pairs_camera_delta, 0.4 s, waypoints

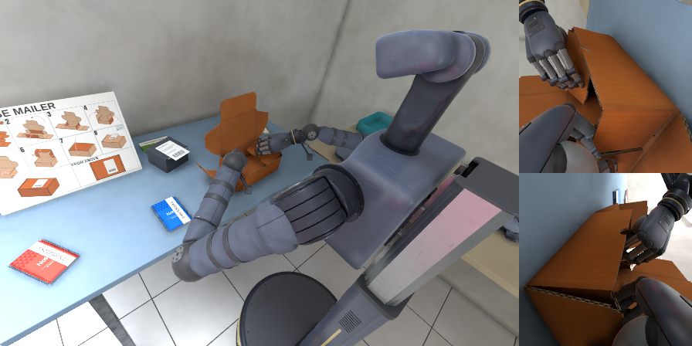R 18 -102 1096, -66 10 74, -68 34 -65, 49, tips 18 19 125, 17 88 125, 3 77 125, -13 72 122, -27 75 109. L -121 -18 987, -59 22 77, -65 43 -62, 0, tips 15 -39 124, 21 -51 125, 4 -52 125, -13 -53 122, -28 -50 109. Base. Camera 703, 15 -74 -65

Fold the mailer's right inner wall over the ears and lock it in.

R: position x=+0 y=+4 z=+7 rotation rx=+0.4 ry=+1.2 rz=-1.1 grip=+6 thumb thumb_x=+0 thumb_y=-3 thumb_z=+0 index index_x=+0 index_y=+3 index_z=+0 middle middle_x=+0 middle_y=+3 middle_z=+0 ring ring_x=+0 ring_y=+3 ring_z=+0 little little_x=+0 little_y=+3 little_z=+0 | L: position x=+2 y=+9 z=+5 rotation rx=-1.1 ry=+0.5 rz=-0.7 thumb thumb_x=+9 thumb_y=-33 thumb_z=-17 index index_x=-3 index_y=+26 index_z=-16 middle middle_x=+0 middle_y=+6 middle_z=-3 ring ring_x=+1 ring_y=+4 ring_z=-2 little little_x=+0 little_y=-1 little_z=+0 | base forward=+0 left=+0 turn_left=+0.0
